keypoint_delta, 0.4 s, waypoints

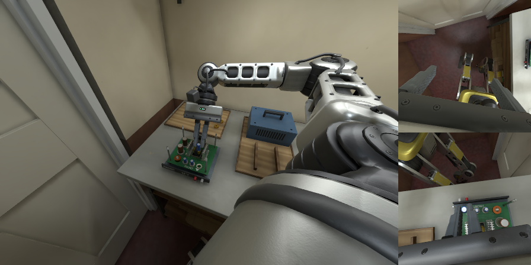R 0 309 295, -15 81 -57, -97 0 25, 11. L -305 83 -34, 0 100 0, 74 0 67, 110. Base. Head -42 42. Camera 449, 0 67 75, 100 0 0

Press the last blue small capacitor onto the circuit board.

R498500495493500503514500497 L500500500
